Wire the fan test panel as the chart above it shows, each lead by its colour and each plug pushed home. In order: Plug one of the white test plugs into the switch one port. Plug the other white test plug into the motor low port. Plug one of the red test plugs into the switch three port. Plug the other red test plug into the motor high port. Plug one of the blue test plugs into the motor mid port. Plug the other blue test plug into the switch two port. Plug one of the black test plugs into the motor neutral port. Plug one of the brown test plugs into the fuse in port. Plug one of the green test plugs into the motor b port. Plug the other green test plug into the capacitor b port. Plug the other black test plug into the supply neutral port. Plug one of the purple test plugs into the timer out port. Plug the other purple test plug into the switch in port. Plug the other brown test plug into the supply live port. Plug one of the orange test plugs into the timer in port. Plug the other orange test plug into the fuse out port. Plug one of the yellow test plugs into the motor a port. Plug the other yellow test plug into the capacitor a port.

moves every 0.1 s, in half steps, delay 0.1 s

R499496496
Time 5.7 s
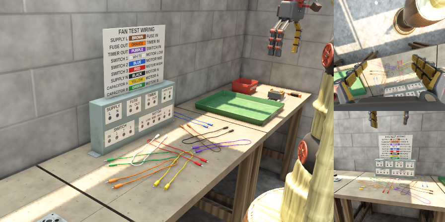C520 R608546526500600499426500433132e597472422

B502497502
B509490506
B518480512
B526470517
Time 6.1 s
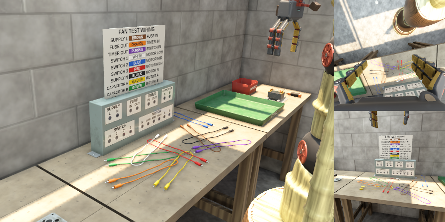C520 R606545528500600500427500432132e598472425

B533461522
B539455526
B543451529
B545450529
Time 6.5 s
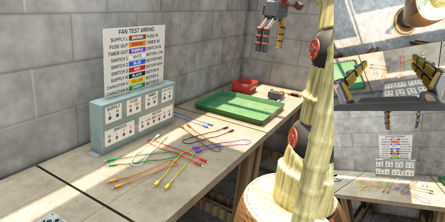C520 R602546548500600499431500428132e598472444

B544451529
B541455527
B535460524
B529467519
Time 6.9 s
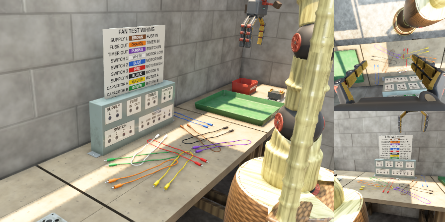C520 R590546577500600499437499422132e597472470

B520476514
B511487507
hold
hold
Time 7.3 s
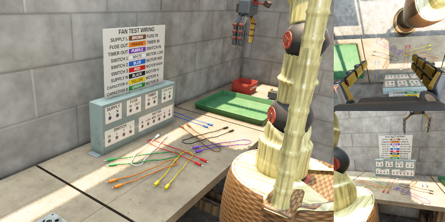C520 R586546588500600499440499420132e596472482

hold
hold
hold
R500502500
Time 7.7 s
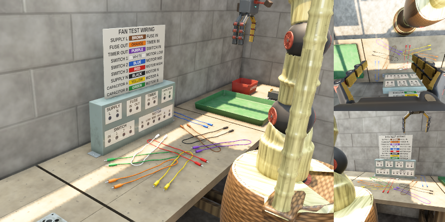C520 R586546587500600499440500420132e596472483

R501510494e500514498
R501524492e500532500
R501542494e499546504
R500552498e499548504
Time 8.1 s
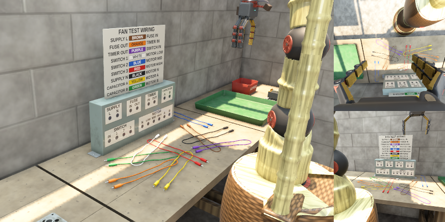C520 R586550587500600499440499420132e596475483

R500552498e499546504
R502544498e500544502
R501538496e500544502
R501538496e500544502
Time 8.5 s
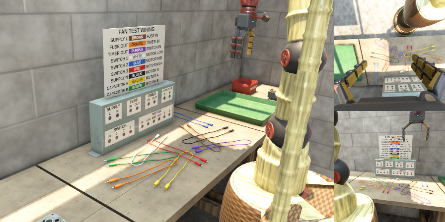C520 R586561587500600499440499420132e596484483

R499540496e498544502
R500538498e498544502
R501534496e498544502
R501520496e500538502
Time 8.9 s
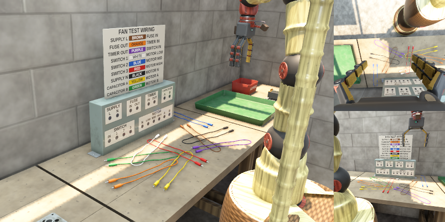C520 R586570587500600499440499420132e596493483

hold
hold
hold
hold
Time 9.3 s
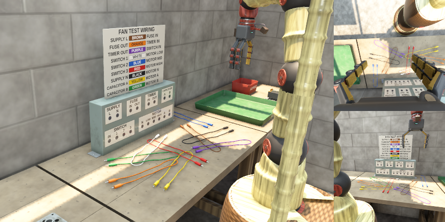C520 R586571587500600499440500420132e596498483

hold
R486512501500506500460
R468526502500512500460
R448542505500522500460
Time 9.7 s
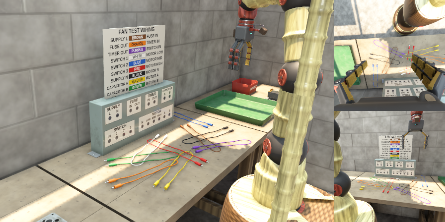C520 R584573587500600499438499422132e596498483

R437552510502528502500
R427564511502536502500
R419570511503540504460
R415572512503542504460
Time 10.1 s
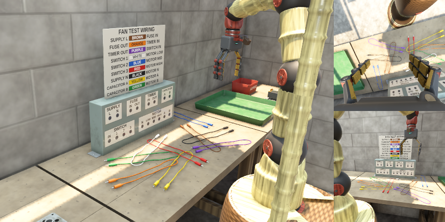C520 R571585590501600500422500437115e593499488

R413574512503542504460
R411574514503542504460
R411576514503544504460
R411574514504544501460
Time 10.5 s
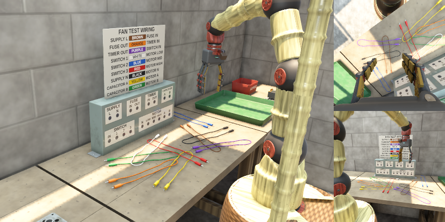C520 R553601593500600501407500463078e587502496

R413574512504544501460
R413574512503542504461
R413574514503542504500
R413574516502544502500
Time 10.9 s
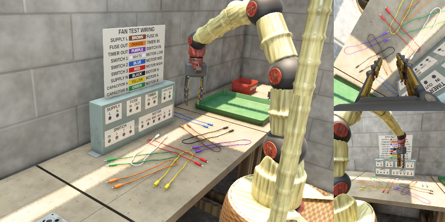C520 R535617596500600502400501494042e579507505

R411576514504544501500
R411574514504544501500
R411574514504542501500
R414572518502540502500
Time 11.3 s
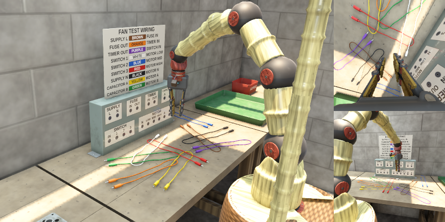C520 R517633599502600504403501525026e567516515

R418570521502534502500
R427558525502522502500
R440546525503510504500
R456532524
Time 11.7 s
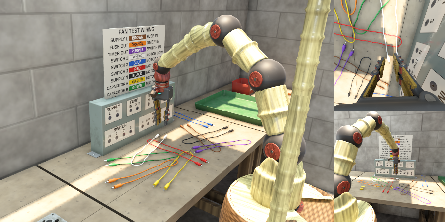C520 R500647604504600504410502544026e555527525

R469522520
R484508513
R495500505
hold
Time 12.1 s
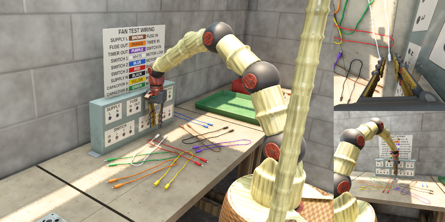C520 R495652608503600504410500544026e550533530

hold
hold
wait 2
R501494496
hold
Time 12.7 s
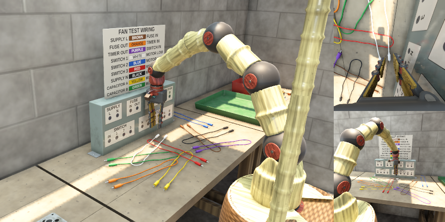C520 R495651608502600505410500544026e550533530

hold
hold
R500512500
R502530500
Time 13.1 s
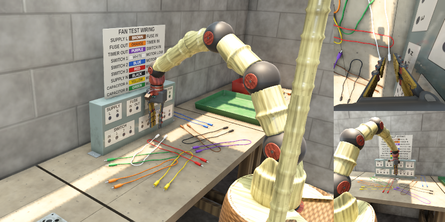C520 R495651608502600505410500544026e550533529

R502546500500498498500
R502550500
R502548498500498500500
R504542497
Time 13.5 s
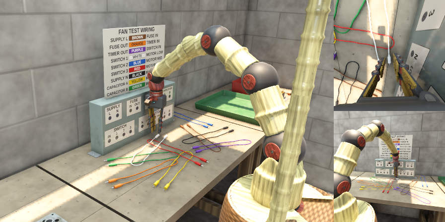C520 R495660608503600504410501543026e548537532

R502530500
R502522500
hold
hold
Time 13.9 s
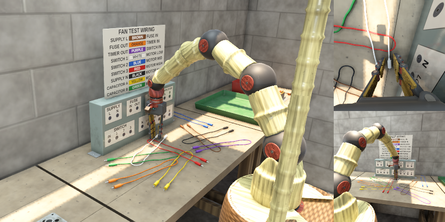C520 R495667608502600504410500543026e547540534

R502504498500500500475
hold
hold
hold
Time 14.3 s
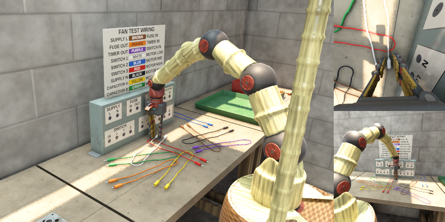C520 R495667609502600504410500543026e547541534

hold
hold
hold
hold
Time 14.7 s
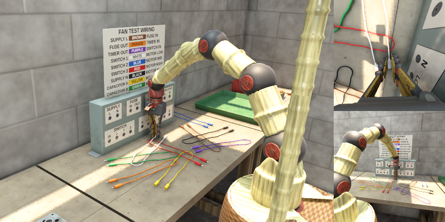C520 R494667609501600505410499543012e547541534

hold
hold
R505498495
R505482495
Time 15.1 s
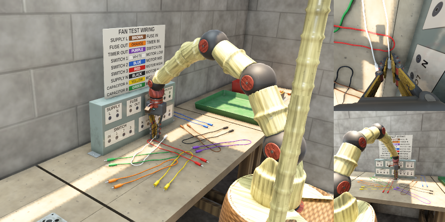C520 R495667609501600505410499543011e547541534

R503460495
R502434498
R502418498500498500500
R500400498500494500500
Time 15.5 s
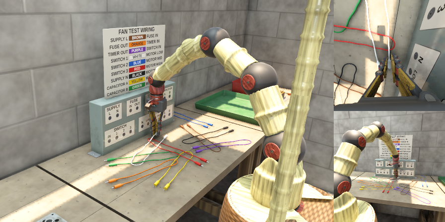C520 R495661608502600505410500543011e548537532

R500388498500486498500
R500380498500474498500
R499378496500462500500
R495378485502454500500
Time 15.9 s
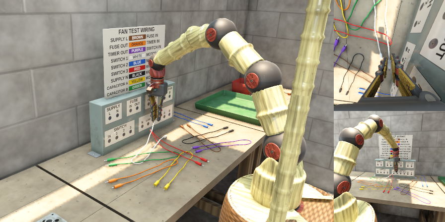C520 R495643608502600505407500536011e552529527

R488382470502452500500
R473406442500452498500
R461438418500452498500
R451480399500452498500
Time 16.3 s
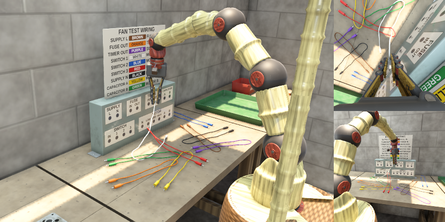C520 R493619605500600507400499505011e556520518

R448508394500452500500
R450530393500452500500
R451540397500452502500
R450550403500452502500
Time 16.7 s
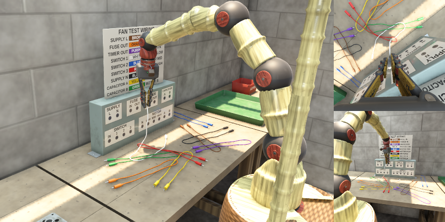C520 R482617582499600507406501467011e555515507

R451558411498452502500
R455576429498452500500
R458590449498454500500
R468596479500458502500
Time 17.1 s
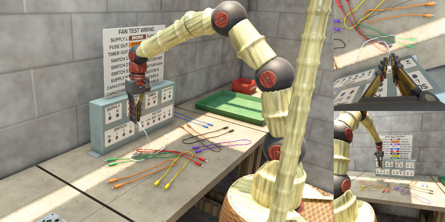C520 R471630564496600506422501437011e550516502

R476590502500466502500
R482576515500476502500
R481558520500488502500
R479534520500496502500
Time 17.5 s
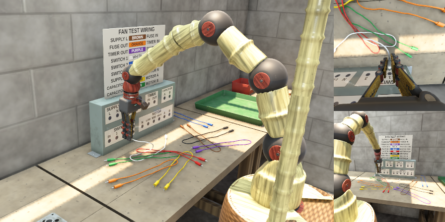C520 R466647562495600505439501421011e542524506

R483516517500498502500
R490502510
R499496504
hold
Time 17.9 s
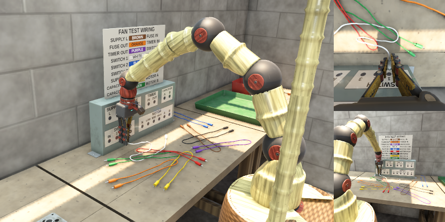C520 R461654565494600504442500418011e538529509

hold
hold
hold
R502498502
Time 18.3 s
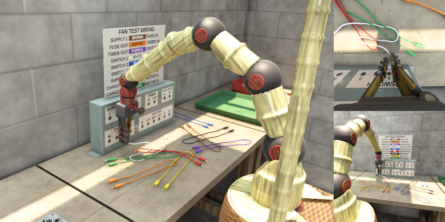C520 R461654565494600505442500418011e538529509

hold
R504496501
R504496501
hold
hold
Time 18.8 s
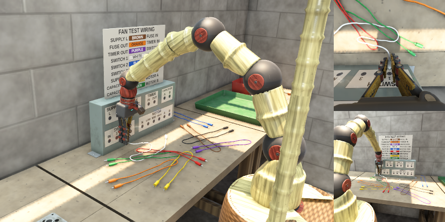C520 R461654566494600505442500418011e538529509

R497496505
R492494510
R490494512
R494496509
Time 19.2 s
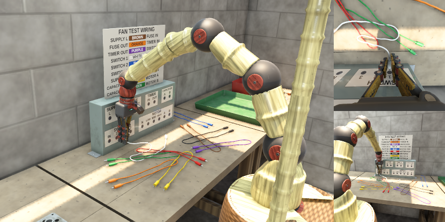C520 R460654567494600505442500418011e537529510

R495496505
R497496505
hold
hold
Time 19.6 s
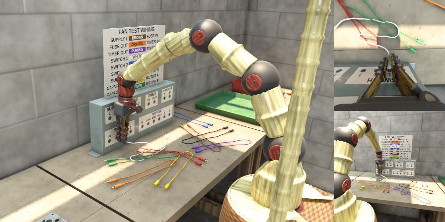C520 R459654568494600504442500418011e536531511

R500498502
hold
hold
R500496502503500506500
R498496502506500509500
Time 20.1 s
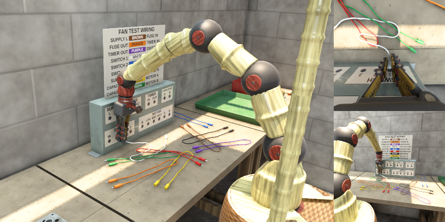C520 R459654568494600504442500418011e536531511

R498494502508500513500
R497492505508500513500
R493490507
R490488510
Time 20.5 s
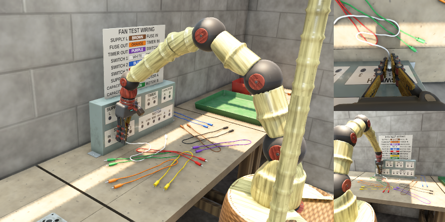C520 R458654568488599508442500418011e538529509

R486486513
R484486513
R484488515
R484488515
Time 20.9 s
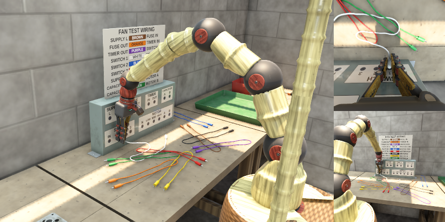C520 R457654569488599508442500418011e538529510

hold
hold
R495490507
R498492502
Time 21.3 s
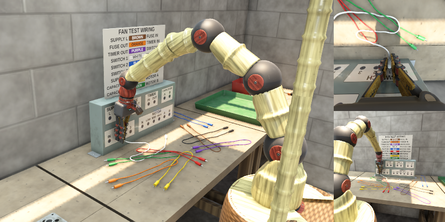C520 R457654569488599508442500418011e537530511

hold
hold
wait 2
R495492507
R492490510
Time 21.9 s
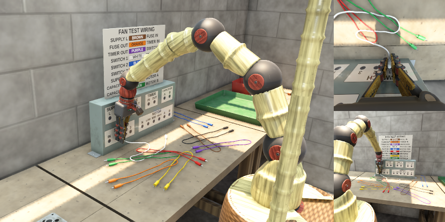C520 R457654569487599509442500418011e538529510

R488490512
R486490513
R484490513
R486490513
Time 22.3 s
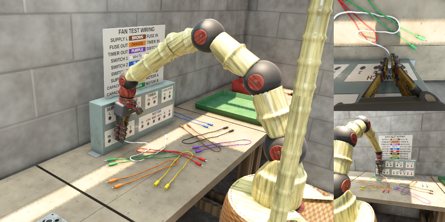C520 R457654569488599508442500418011e537530511

R491492508
R497494505
R499494504505500505500
hold
